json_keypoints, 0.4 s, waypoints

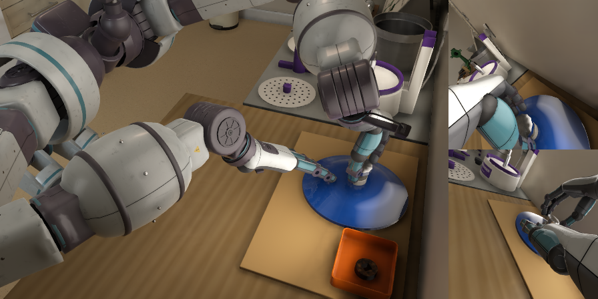R 627 -165 21, 3 1 -100, 77 64 3, 36, tips 73 128 92, 38 177 120, 6 191 124. L 792 -65 81, 0 -2 -100, -27 -96 2, 57, tips 21 -18 153, 30 -96 155, 6 -96 154. Base. Camera 786 -791 676, -29 71 -64, 93 38 -1
{"right": {"points": [624.3, -166.0, 141.3, 605.9, -182.7, 20.7, 648.9, -146.8, 22.1], "thumb": [73.0, 128.0, 91.6], "index": [37.8, 177.5, 119.6], "middle": [6.1, 191.2, 123.9]}, "left": {"points": [792.4, -62.2, 201.1, 782.1, -101.9, 81.9, 802.6, -27.5, 80.3], "thumb": [21.0, -18.4, 153.2], "index": [29.9, -96.4, 154.7], "middle": [5.7, -95.6, 154.2]}, "base": [0.0, 0.0, 0.000]}

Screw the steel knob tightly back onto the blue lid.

{"right": {"points": [625.8, -164.2, 139.4, 606.2, -181.6, 19.3, 647.3, -147.1, 19.6], "thumb": [72.7, 127.6, 91.6], "index": [37.1, 176.9, 119.0], "middle": [7.2, 186.2, 129.8]}, "left": {"points": [792.7, -62.3, 202.3, 803.6, -98.0, 82.5, 782.3, -27.5, 82.1], "thumb": [21.7, -22.1, 153.2], "index": [30.0, -96.1, 154.7], "middle": [5.7, -95.8, 154.2]}, "base": [0.0, -0.2, 0.000]}
